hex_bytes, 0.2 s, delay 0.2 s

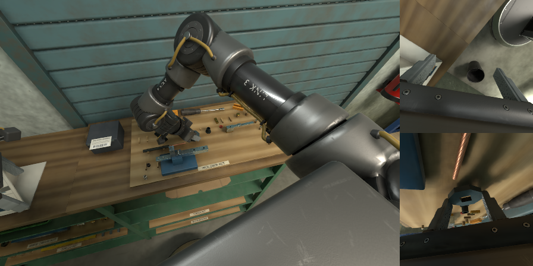R -31 555 459, 43 82 39, -67 0 74, 56. L -459 405 160, 0 100 0, 64 0 -77, 110. Base. Head -27 50. Camera 595, 0 77 64, 100 0 0

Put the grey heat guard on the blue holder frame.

6C079C64D7C390A86A944800800800800800800000800800800800800
